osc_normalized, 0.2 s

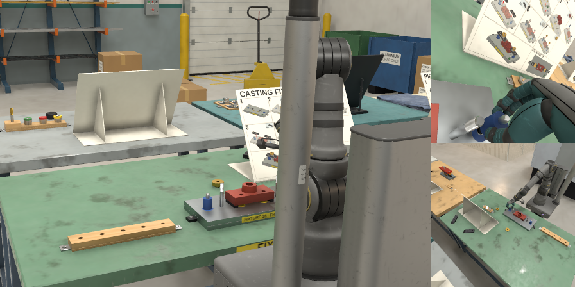R 415 -165 67, 1 0 -100, 71 -71 1, 17, tips 13 23 104, 20 52 106, 6 53 105. Base. Camera -766 652 578, 86 -43 -28, -44 -90 2

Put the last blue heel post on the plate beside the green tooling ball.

[0.001, -0.001, -0.018, 0.000, 0.000, 0.000, 0.95, 0.000, 0.000, 0.000, 0.000, 0.000, 0.000, 0.000, 0.000, 0.000, 0.000, 0.000, 0.000]
